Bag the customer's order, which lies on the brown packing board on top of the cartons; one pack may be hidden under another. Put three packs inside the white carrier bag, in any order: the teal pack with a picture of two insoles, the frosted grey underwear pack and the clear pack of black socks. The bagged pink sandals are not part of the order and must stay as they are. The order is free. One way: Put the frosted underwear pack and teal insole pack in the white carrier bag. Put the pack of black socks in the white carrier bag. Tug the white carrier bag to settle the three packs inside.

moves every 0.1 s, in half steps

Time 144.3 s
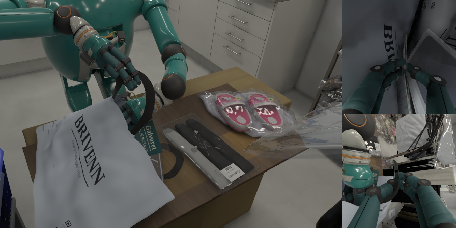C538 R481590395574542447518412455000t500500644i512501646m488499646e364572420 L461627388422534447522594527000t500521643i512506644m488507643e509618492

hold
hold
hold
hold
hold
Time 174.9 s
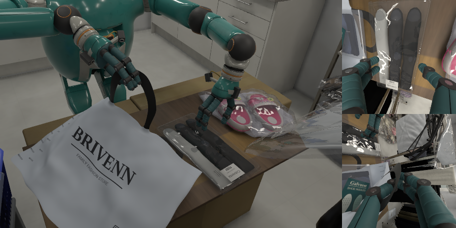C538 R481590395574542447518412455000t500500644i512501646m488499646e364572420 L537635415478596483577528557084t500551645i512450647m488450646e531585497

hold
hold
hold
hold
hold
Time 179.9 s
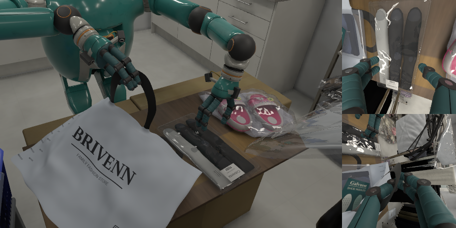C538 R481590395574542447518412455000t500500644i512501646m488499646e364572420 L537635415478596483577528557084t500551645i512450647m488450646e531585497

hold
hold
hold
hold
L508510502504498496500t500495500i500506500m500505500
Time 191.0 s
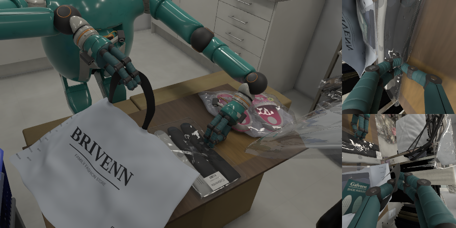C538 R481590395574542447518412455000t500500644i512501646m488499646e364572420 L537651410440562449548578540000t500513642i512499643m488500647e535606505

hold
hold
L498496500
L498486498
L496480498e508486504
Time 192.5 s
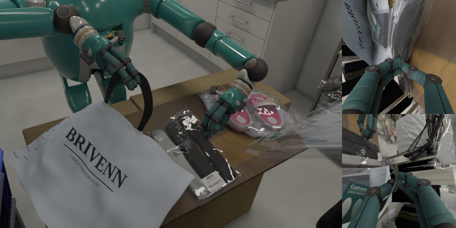C538 R481590395574542447518412455000t500500644i512501646m488499646e364572420 L533637407440562449547579540000t500513643i512500643m488501646e537601505

hold
hold
hold
L500498502
hold
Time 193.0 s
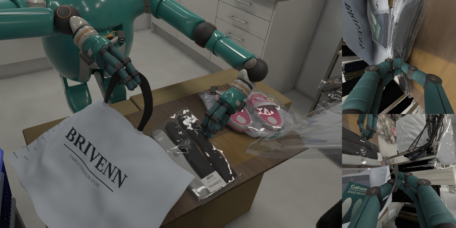C538 R481590395574542447518412455000t500500644i512501646m488499646e364572420 L533637407440562449547579539000t500513642i512499643m488500646e538601505

hold
hold
hold
hold
hold
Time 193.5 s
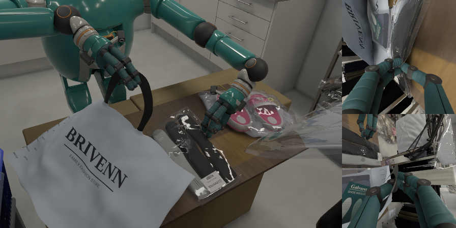C538 R481590395574542447518412455000t500500644i512501646m488499646e364572420 L533637408440562449547579539000t500513642i512499643m488500647e538601506

hold
hold
hold
hold
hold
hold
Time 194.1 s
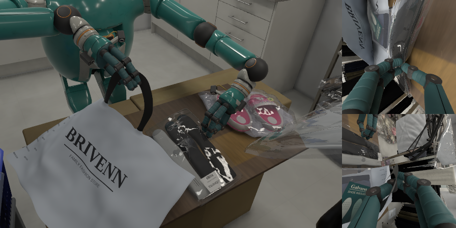C538 R481590395574542447518412455000t500500644i512501646m488499646e364572420 L533637408440562449547579540000t500514643i512499642m488501646e538601506

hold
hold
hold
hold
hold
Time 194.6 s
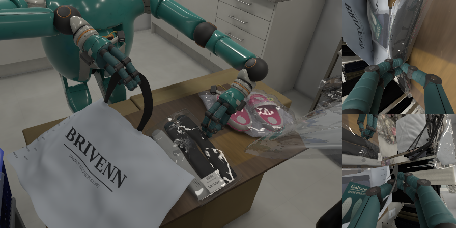C538 R481590395574542447518412455000t500500644i512501646m488499646e364572420 L533637408440562449547579540000t500513643i512500643m488501646e538601506

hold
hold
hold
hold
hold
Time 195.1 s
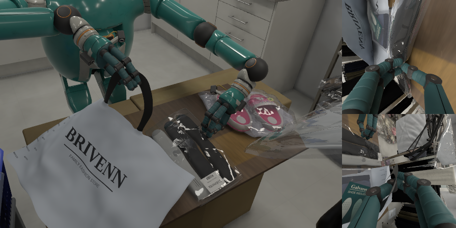C538 R481590395574542447518412455000t500500644i512501646m488499646e364572420 L533637408440562449547579540000t500513642i512500643m488501646e538601505

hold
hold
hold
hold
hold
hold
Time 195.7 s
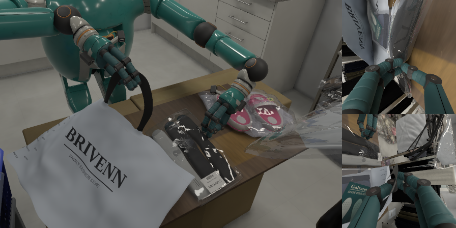C538 R481590395574542447518412455000t500500644i512501646m488499646e364572420 L533637408440562449547579539000t500513642i512500643m488501647e538601505

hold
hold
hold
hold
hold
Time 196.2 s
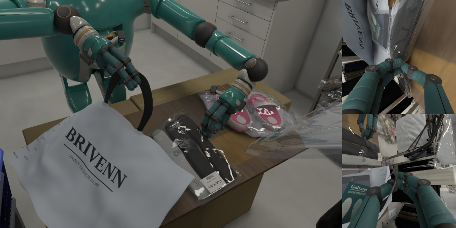C538 R481590395574542447518412455000t500500644i512501646m488499646e364572420 L533637408440562449547579539000t500513642i512500643m488500647e538601505

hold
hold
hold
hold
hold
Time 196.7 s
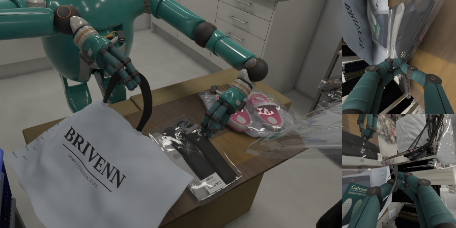C538 R481590395574542447518412455000t500500644i512501646m488499646e364572420 L533637408440562449547579539000t500512642i512499644m488500647e538601505

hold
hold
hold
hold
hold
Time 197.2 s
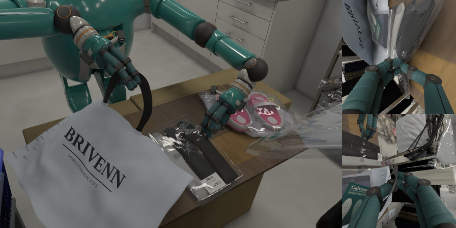C538 R481590395574542447518412455000t500500644i512501646m488499646e364572420 L533637408440562449547579539000t500512642i512499644m488500647e538601505

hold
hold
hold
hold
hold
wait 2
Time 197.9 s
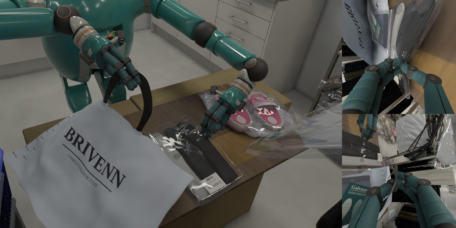C538 R481590395574542447518412455000t500500644i512501646m488499646e364572420 L533637408440562449547579539000t500512642i512499644m488500647e538601505

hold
L498500500496498504500
L498500498492496508500t500487494i500508495m500515490
L494500496490496510500t500498500i500495500m500498497
L488502492490496510500t500510503i500482502m500483499
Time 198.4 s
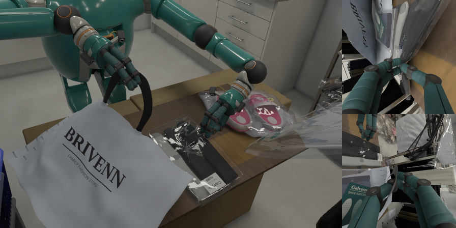C538 R481590395574542447518412455000t500500644i512501646m488499646e364572420 L532637407438555445542583536000t500512642i512496644m488498646e539604508

L484504488490496510500t500513504i500479503m500478500
L482508487490496510500t500514504i500482503m500479501
L477508483492494508500t500510502i500491501m500488500
L475510483496492506500t500506501m500496500
L475508483498492502500
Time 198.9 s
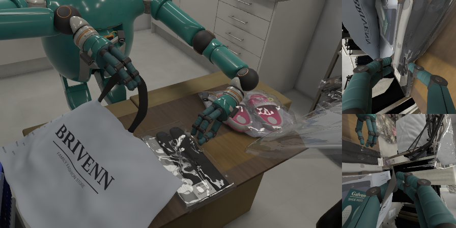C538 R481590395574542447518412455000t500500644i512501646m488499646e364572420 L526639403438547438533588533035t500529646i512477647m488477646e538610509

L477510483t500500501
L479510483500498500500t500498500
L479510483t500496499
L480510487t500496499
L482508489t500496499
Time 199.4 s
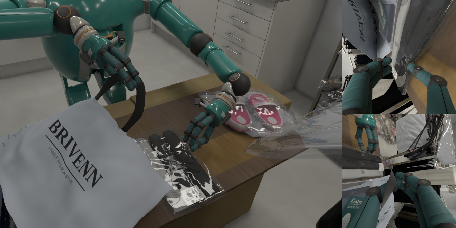C538 R481590395574542447518412455000t500500644i512501646m488499646e364572420 L521641399439547437533588534033t500527646i512477646m488477646e535612507

L488506492t500496499
hold
Lt500497499
Lt500498500
Lt500498500
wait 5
Lt500500501
hold
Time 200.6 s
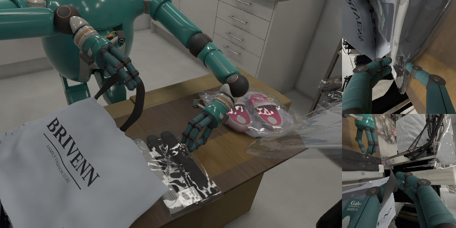C538 R481590395574542447518412455000t500500644i512501646m488499646e363572420 L520642398439547437533588534029t500523645i512477646m488477646e534612506

hold
hold
Lt500500499
hold
hold
hold
hold
hold
hold
hold
hold
hold
hold
hold
hold
Lt500499500
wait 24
Lt500499501
hold
hold
hold
hold
Lt500500499
hold
hold
hold
hold
hold
Lt500499499
hold
hold
Lt500499500
hold
hold
hold
hold
hold
hold
Lt500499501
hold
hold
hold
hold
hold
Lt500500499
hold
hold
hold
hold
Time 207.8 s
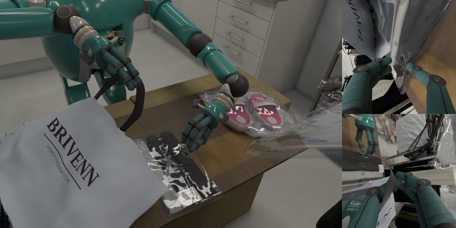C538 R481590395574542447518412455000t500500644i512501646m488499646e363572420 L520642398439547437533588534030t500524645i512477646m488477646e534612506

hold
hold
hold
hold
hold
hold
hold
hold
hold
hold
Lt500499500
hold
hold
hold
hold
hold
hold
hold
hold
hold
hold
hold
Lt500500501
hold
hold
Lt500499500
hold
hold
Lt500499499
hold
Lt500499499
hold
hold
hold
hold
hold
Lt500499500
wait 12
Lt500500501
Lt500500501
Lt500500499
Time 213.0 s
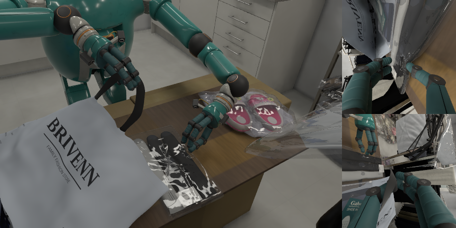C538 R481590395574542447518412455000t500500644i512501646m488499646e363572420 L520642398439547437533588534030t500524646i512477646m488477646e534612506

Lt500500499
Lt500501499i500498500m500498500
R496500498 L500500502506498490500t500511500i500490500m500490500
R492498496 L500498504513496478500t500522499i500482500m500481500e518474507
R488498494 L498494504519494471500t500527498i500480500m500480500
R488498494 L498494504521494471500t500524498
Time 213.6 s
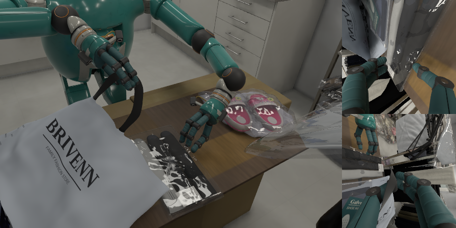C538 R479590394574542447518412455000t500500644i512501646m488499646e362571420 L520642399447560440544580542063t500543645i512463647m488462647e537607507

R488500494 L498496504521494471500t500508500
R488498494 L500496504519494471500t500497501
R488498494 L500496506519494469500t500493501
R490498494 L498496506519494469500
R490498494 L494496502521494471500t500497501
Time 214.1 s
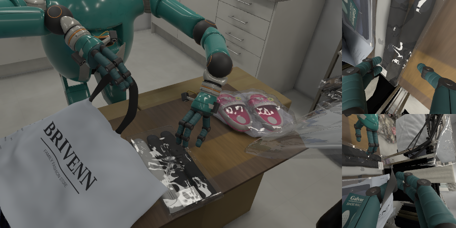C538 R476590392574542447518412455000t500500644i512501646m488499646e359571421 L520642400470582451560556557076t500548645i512455647m488455646e536598503

R488500494 L490498500521494471500
R488500494 L482500501519494471500
R488498494 L472502501519494471500
R488498494 L466504499521494469500
R488498494 L464504497521494469500
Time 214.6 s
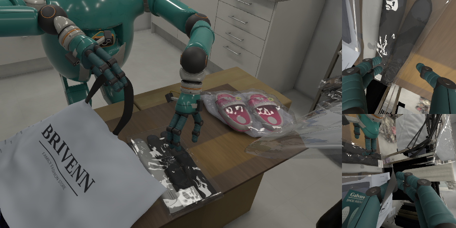C538 R473589391574542447518413455000t500500644i512501646m488499646e355570423 L514643401497595468568525568074t500547646i512455647m488455646e526590494

R488498494 L464504497519496471500
R490498494 L464504497519496471500
R494498496 L468506499517494473500
L472510499513496478500
R500500500 L482516499510498486500
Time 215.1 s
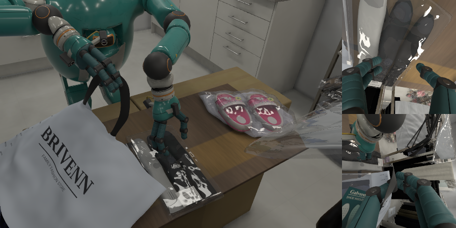C538 R470589390574542447518413455000t500500644i512501646m488499646e353570423 L506645401522596484568496573074t500547646i512455647m488455646e507586484

L490522498
R500500500 L494524498
L494526498
L496518500
L498512502
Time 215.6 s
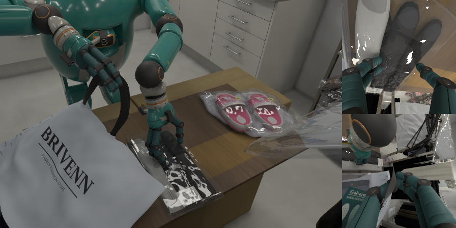C538 R470589390574542447518412455000t500500644i512501646m488499646e353570423 L504650401525596485568494573074t500547646i512456646m488455646e503589483

Li500498500m500499500
hold
Li500498501
Li500497501
hold
L504508504
L512508510m500498501e518496505
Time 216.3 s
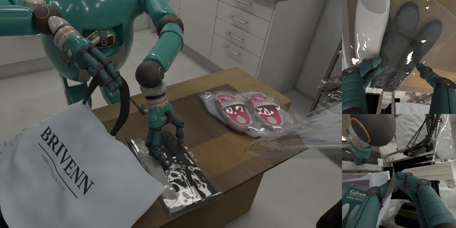C538 R470589390574542447518413455000t500500644i512501646m488499646e353570423 L504650401524596485568494573074t500547646i512455646m488455646e504589483

L521508517
L529508523
L535510527i500501501
L539510529t500494499i500507500m500506499
L539508529t500488499i500514500m500512499
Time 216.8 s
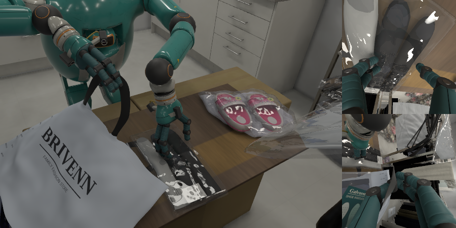C538 R470589390574542447518413455000t500500644i512501646m488499646e353570423 L511650406524596484568495573078t500545646i512448646m488451647e515588487

L539508531t500480497i500520499m500518498
L539508531i500519500m500516499
L539508531t500490498i500515499
L541510531t500495500i500513500m500507500
L541510531t500498501
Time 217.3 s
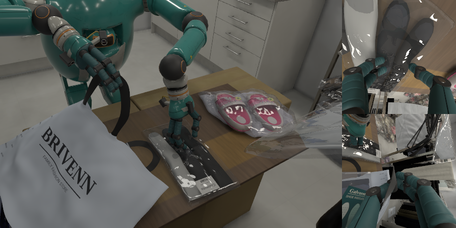C538 R470589390574542447517412455000t500500644i512501646m488499646e353570423 L520650413524596485568495573048t500529644i512462646m488466646e526589494

L539508531t500499501i500507500m500504500
L539508531e531496521
L533508525t500499500m500502500
L518508513t500501500i500505500
Lm500502500
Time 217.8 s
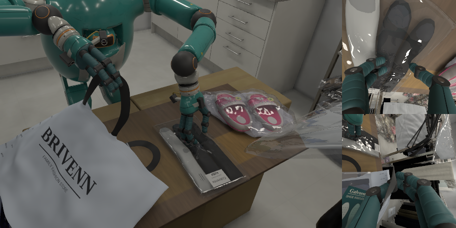C538 R470589390574542447518413455000t500500644i512501646m488499646e353570423 L527650418524596484568495573049t500531645i512463646m488466646e533588499

hold
Li500504500m500501500
Lt500499500
hold
hold
Lt500499500
hold
hold
hold
hold
hold
Lt500499500
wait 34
L504494504
L504482502t500502500i500501500m500498500
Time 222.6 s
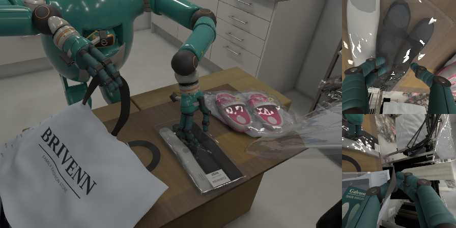C538 R470589390574542447518413455000t500500644i512501646m488499646e353570423 L527648418524596485568494573053t500534646i512462647m488466646e533587499

L504482494504502502500t500509500i500495500m500492500
L500486484504504506500t500514500i500490500m500486500
L495490476504506510500t500513500i500490500
L493496472504508512500i500492500m500492500
L495500472504510512500i500496500
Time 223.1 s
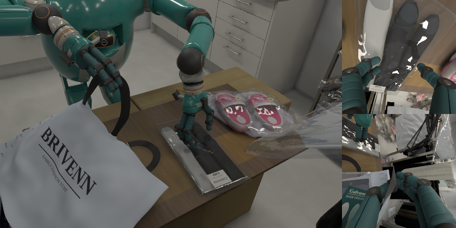C538 R470589390574542447518413455000t500500644i512501646m488499646e353570423 L527646414517598488572496570079t500549646i512452647m488453647e528586495

L495500470504510512500i500499500
L495500470504508510500
L495504476502506508500
L498512486502504506500
L500520494
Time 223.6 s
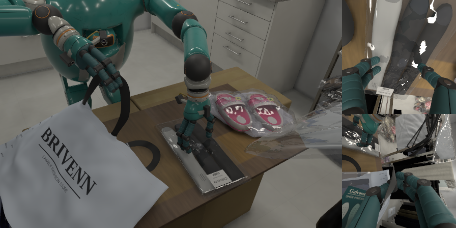C538 R471589390574542447518413455000t500500644i512501646m488499646e353570423 L525648407507599490576501564081t500550646i512451647m488452647e516587488

L500524498
L500524500
L500518500
Lt500499500
Lm500499500
hold
Lm500498500
Lt500495500i500505500m500505500
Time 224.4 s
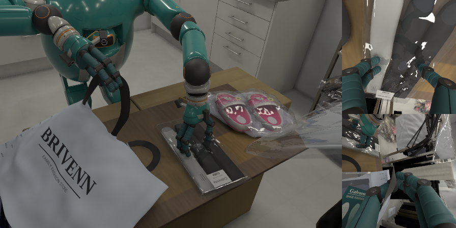C538 R470589390574542447518412455000t500500644i512501646m488499646e353570423 L525650407507599490576501564080t500550646i512452646m488453646e515588487

hold
Li500505500m500505500
Lt500496500i500505500m500505500
Li500506500m500505500
Lt500496500m500505500
Lt500495500i500506500m500505500
Lm500505500
Lt500495500
Lt500495500i500506500m500505500
hold
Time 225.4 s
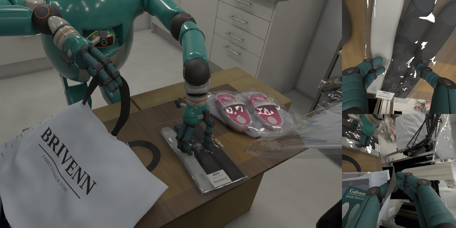C538 R470589390574542447518412455000t500500644i512501646m488499646e353570423 L525650407507599490576501564068t500546645i512458646m488463646e515588487

Lt500495500m500505500
Lt500499500i500501501m500500501
Lt500492500i500506501m500505500
Lt500483498i500513499m500512498
Lt500474496i500520497m500519496
Lt500476495i500519497m500518496
Lt500478495i500519497m500518497
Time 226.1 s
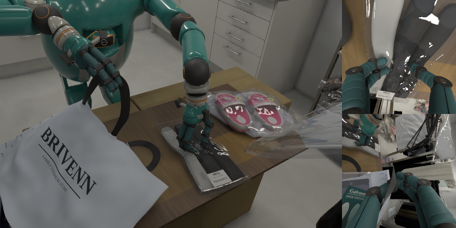C538 R470589390574542447517412455000t500500644i512501646m488499646e353570423 L525650407507599490576501564045t500532644i512467645m488473645e515588487

Lt500481495i500518497m500516497
Lt500482496i500517498m500515498
Lt500483496i500514498m500515497
Lt500484496i500513498m500514497
Lt500485495i500513497m500515496
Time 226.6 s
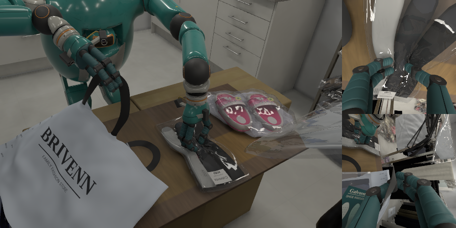C538 R470589390574542447517412455000t500500644i512501646m488499646e353570423 L524650407507599490577501564021t500519642i512480645m488482645e515588487

Lt500486496i500513497m500515496
Lt500486496i500513497
L504514504502500500500i500513497m500514496
Lt500488496i500513497m500514496
Lt500488495i500513496
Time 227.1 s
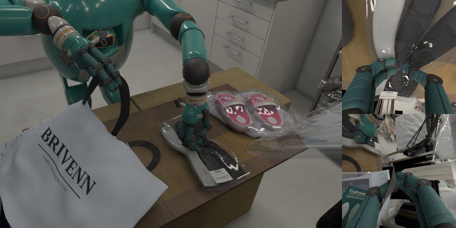C538 R470589390574542447517412455000t500500644i512501646m488499646e353570423 L524650406507599489577501564009t500513642i512485645m488488645e514588487

Lt500488495i500513496m500514495
Lt500488495
Li500512496m500513495
Lt500488495m500513495
Li500511496
